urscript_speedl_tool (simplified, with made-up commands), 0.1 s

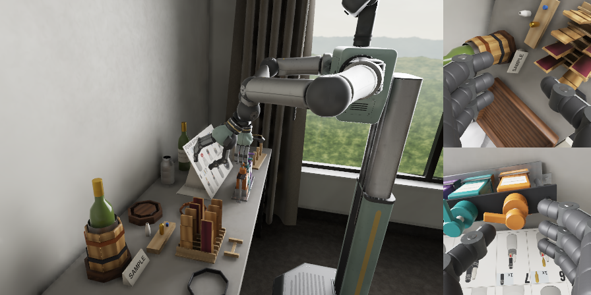R 124 552 1283, -1 100 0, -31 0 -95, 43, tips 0 -31 144, 23 29 147, 0 30 147, -23 29 146. L -47 401 915, -61 79 -3, 78 61 11, 48, tips 0 34 145, 23 -32 147, 0 -32 147, -23 -32 147. Base. Camera 1533, 1 36 93, 100 -3 0

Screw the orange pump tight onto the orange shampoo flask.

right: speedl(in_tool([0.001, -0.004, 0.005, 0.03, 0.02, -2.06]), a=5)
right: rq_move(166)
right: set_thumb([0.000, 0.000, 0.000])
right: set_index([0.000, 0.000, 0.000])
right: set_middle([0.000, 0.000, 0.000])
right: set_ring([0.000, 0.000, 0.000])
left: speedl(in_tool([0.000, 0.000, 0.000, 0.00, 0.00, 0.00]), a=5)
left: rq_move(159)
left: set_thumb([0.000, 0.000, 0.000])
left: set_index([0.000, 0.000, 0.000])
left: set_middle([0.000, 0.000, 0.000])
left: set_ring([0.000, 0.000, 0.000])
set_base([0.000, 0.000, 0.00])
